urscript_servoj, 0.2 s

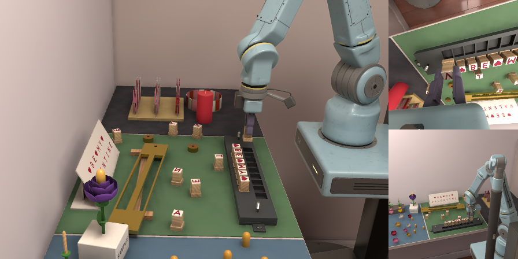R joints -23 19 2 134 -9 30 20, 377 148 84, 1 1 -100, 2 100 1, 18. Torso joints 465. Camera 559 1169 540, -4 -91 -41, -100 2 4
servoj([-0.4047, 0.3293, 0.0373, 2.3458, -0.1587, 0.5254, 0.3461])
rq_move(191)
set_torso([0.465])

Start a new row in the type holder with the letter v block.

servoj([-0.4055, 0.3484, 0.0314, 2.3620, -0.1640, 0.4907, 0.3472])
rq_move(216)
